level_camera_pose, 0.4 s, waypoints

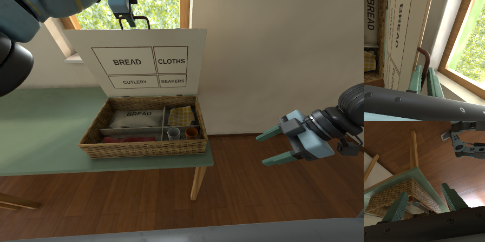R 246 317 192, -47 88 9, -21 0 -98, 72. L -182 59 570, -5 71 71, -5 -71 70, 13. Base. Head -3 46. Camera 532, 0 71 70, 100 0 0
R562579298453588509479500402072 L455515393495571571495429570013 B500500500 E500500

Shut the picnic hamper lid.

B497500500 E501499
